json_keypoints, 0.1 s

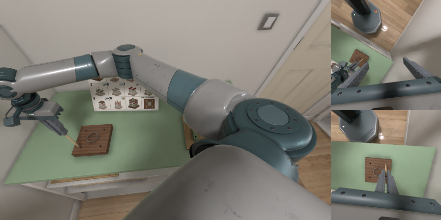R 628 35 978, 0 0 -100, 70 71 0, 6. L 562 291 1240, 0 0 -100, 0 100 0, 128. Base. Head -46 50. Camera 110 -53 1485, 44 -46 -77, -72 -70 0
{"right": {"points": [628.0, 35.3, 1097.7, 618.3, 25.8, 977.8, 637.0, 44.6, 977.7]}, "left": {"points": [562.1, 291.5, 1360.4, 561.8, 365.4, 1240.3, 561.9, 217.4, 1240.5]}, "base": [0.0, 0.0, 0.000], "head": [-0.802, 0.879]}

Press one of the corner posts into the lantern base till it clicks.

{"right": {"points": [630.1, 32.9, 1085.9, 622.5, 25.6, 966.0, 636.7, 39.7, 965.9]}, "left": {"points": [561.9, 291.3, 1360.5, 561.8, 365.3, 1240.4, 561.8, 217.3, 1240.5]}, "head": [-0.801, 0.879]}
